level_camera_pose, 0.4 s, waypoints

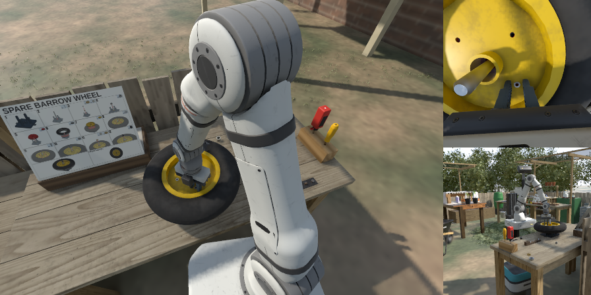R -97 637 363, 0 100 0, 91 0 -42, 20. Base. Head -7 49. Camera 757, 0 75 66, 100 0 0
R476659341500600500591500458020 B500500500 E500500

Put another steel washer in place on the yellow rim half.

R477653341500600500590500457024
